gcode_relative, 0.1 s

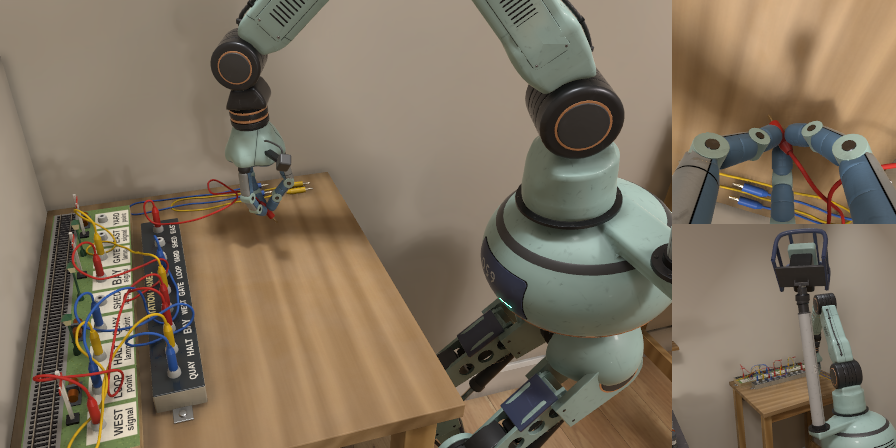R 413 -149 57, -8 1 -100, 98 -18 -8, 6, tips 0 -11 145, 9 4 146, -11 5 146. Base. Camera 557 744 612, -24 -80 -55, -96 29 0

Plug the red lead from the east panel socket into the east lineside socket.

G91 G1 X-0.1 Y-0.1 Z3.0 A0.0 B0.0 C0.0 S0.0
M100 (thumb) 0.0 4.9 -1.9
M100 (index) -4.0 -2.0 -3.0
M100 (middle) 4.0 -2.0 -4.0
